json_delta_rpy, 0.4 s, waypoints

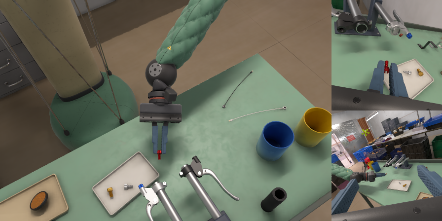R 520 -294 326, 72 69 -7, 68 -72 -18, 110. L 766 104 89, 77 -50 -39, -49 -86 15, 11. Camera 1054 4 777, -48 22 -85, 51 86 -6

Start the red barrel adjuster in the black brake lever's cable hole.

{"left": {"position": {"x": 8.8, "y": 41.8, "z": 19.8}, "rotation": {"roll": -6.3, "pitch": 1.7, "yaw": 16.0}, "grip": 0.00}}
